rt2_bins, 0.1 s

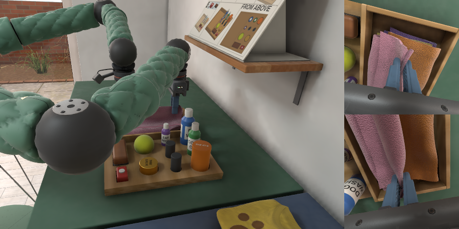R 810 -131 92, 0 0 -100, 1 100 0, 8. L 635 -129 94, 0 0 -100, 1 100 0, 7. Base. Camera 587 -893 460, 24 86 -44, 97 -25 4

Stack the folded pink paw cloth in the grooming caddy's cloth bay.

0 128 131 124 128 128 128 244 128 132 124 128 128 128 245 128 128 128
